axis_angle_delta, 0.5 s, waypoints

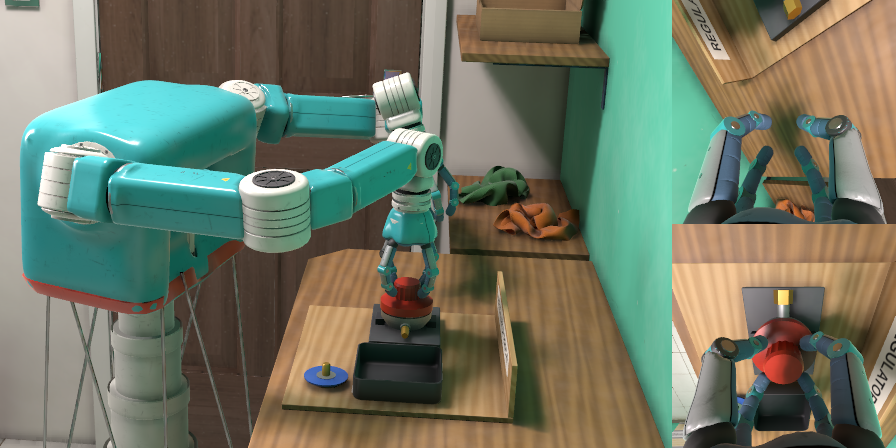R 482 -19 926, 1 -1 -100, 87 -50 1, 51, tips 0 -32 123, 32 0 123, 0 32 123, -32 0 123. L 465 191 979, 39 -9 -92, -79 -55 -28, 41, tips 0 28 123, 27 0 123, 0 -27 123, -27 0 123. Base. Camera 917 -1577 1560, -32 89 -32, 94 34 2

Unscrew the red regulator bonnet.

right position: 0.0 0.0 0.0; rotation: 0.00 0.00 -1.00 13.9; gripper: 5.0; thumb: 0.0 0.0 0.0; index: 0.0 0.0 0.0; middle: 0.0 0.0 0.0; ring: 0.0 0.0 0.0
left position: 0.0 0.0 0.0; gripper: 4.1; thumb: 0.0 0.0 0.0; index: 0.0 0.0 0.0; middle: 0.0 0.0 0.0; ring: 0.0 0.0 0.0
base: 0.0 0.0 0.0
